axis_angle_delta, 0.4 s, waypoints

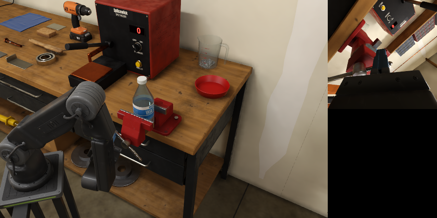R 276 73 63, 46 87 16, -81 34 47, 0. Camera 277 -686 767, 19 76 -62, 97 -24 0

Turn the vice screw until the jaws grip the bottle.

position: 4.2 -4.0 4.5; rotation: 0.56 -0.79 0.25 0.7
